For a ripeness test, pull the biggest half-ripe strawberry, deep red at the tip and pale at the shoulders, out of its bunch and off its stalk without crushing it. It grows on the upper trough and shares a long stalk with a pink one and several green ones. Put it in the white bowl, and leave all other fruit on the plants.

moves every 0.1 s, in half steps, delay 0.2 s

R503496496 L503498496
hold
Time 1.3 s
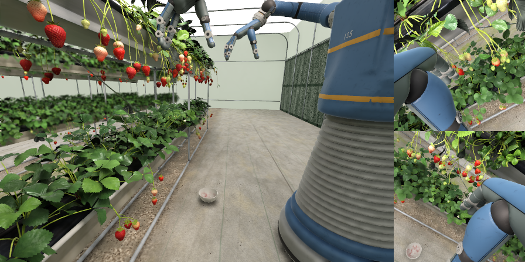C513 R570451565500600500402500518154t526483696i537667699m507668700r478668694e686360629 L488458448500600500598500482154t526517696i537333698m507332700r478331694e605324422

Ri501500500m501500500r500484502
Ri503500500m502500500r500434490
Ri504500500m503500500r502407454
Rm503500500r504421417
Rr504464427
hold
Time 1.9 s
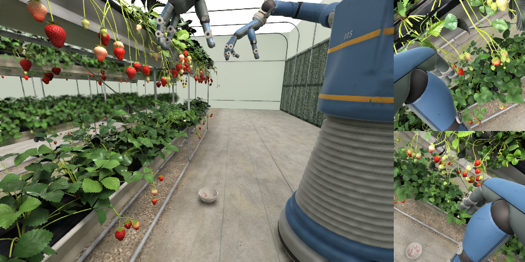C513 R570451565500600500402500518154t526483696i540667699m510668700r479583665e686360629 L488458447500600500598500482154t526517696i537333698m507332700r478331694e605324422

Rr500500489
Rr500500497
L507496497
L517496494
L534496493
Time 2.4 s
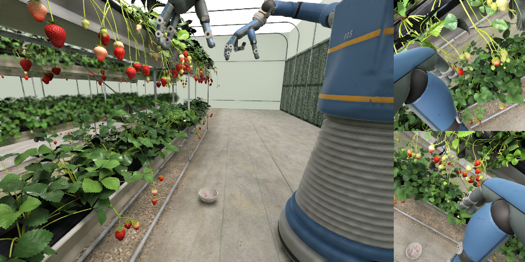C513 R570451565500600500402500518154t526482696i541667699m511668700r482564607e686360629 L488458447500600500598500482154t526517696i537333698m507332700r478331694e605324422

L552498488
L565496487
L568496485
L559498485
L543500488
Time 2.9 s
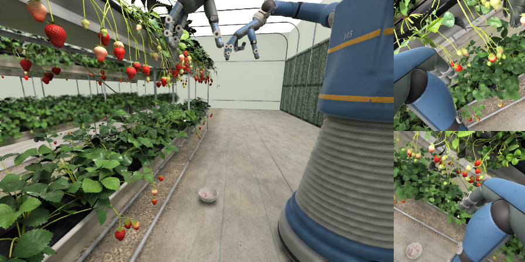C513 R570451565500600500402500518154t526482696i541667699m511668700r482564607e686360629 L498458446499600500598501482154t526517696i537333698m507332700r478331694e610319420

L525500492
L512498497
hold
hold
hold
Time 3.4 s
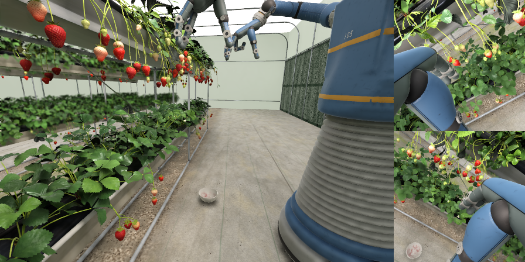C513 R570451565500600500402500518154t526482696i541667699m511668700r482564607e685360629 L505458445499600500598501482154t526517696i537333698m507332700r478331694e614315417

hold
L502496495
L504494494
hold
hold
hold
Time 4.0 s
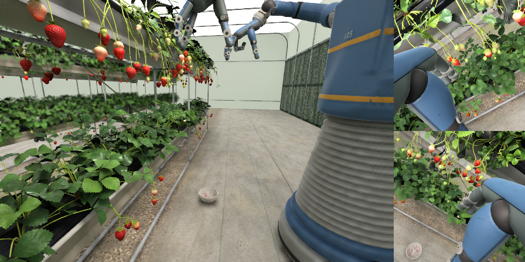C513 R570451565500600500402500518154t526482696i541667699m511668700r482564607e686360629 L505458444500600500598500482154t526517696i537333698m507332700r478331694e614315417

hold
R501502497 L501502497
R501510497e490512498 L503510496e490522507
R502522499e493524499 L503522496e492534506
R504532498e493538499 L503534496e493546508
R502540499e493544499 L501542497e490552507
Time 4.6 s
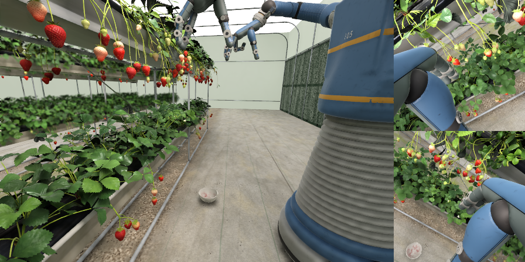C513 R569452565500600500402500518154t526482696i541667699m511668700r482564607e685360629 L506459444500600500598500482154t526517696i537333698m507332700r478331694e614316417

R501550497e490548498 L501550497e486558507
R501554497e488548499 L501556497e486562507
R503554496e490550498 L501554497e487560506
R503546496e493550499 L503548496e490558507
R503544496e493548499 L503544496e492556506
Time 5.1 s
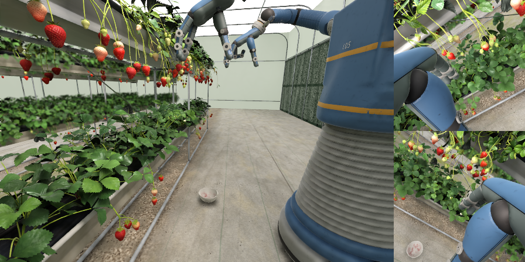C513 R569464565500600500402500518154t526482696i541667699m511668700r482564607e685370629 L505471444500600500598500482154t526517696i537333698m507332700r478331694e613326417

R503544496e493548499 L504544498e493556508
R503546496e490548498 L501548497e490558507
R501546497e493548499 L501546497e491558509
R501546497e493548499 L501546497e491558509
R501542497e493546499 L504544498e493556508
